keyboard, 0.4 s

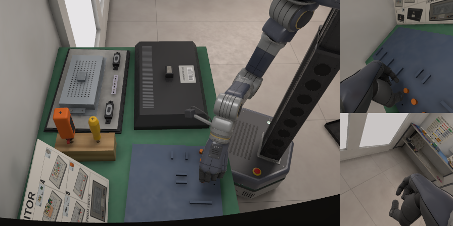R 280 857 1754, 0 100 0, -42 0 91, 4, tips 18 33 106, 18 61 108, 7 43 74, -10 40 66, -22 39 60. L 145 867 435, 0 100 -1, 29 1 96, 12, tips 15 -27 124, 16 -66 126, 7 -43 74, -10 -40 66, -22 -39 60. Base. Camera 935, 3 79 61, 100 -4 0

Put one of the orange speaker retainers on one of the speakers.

L> d2 f31 w1
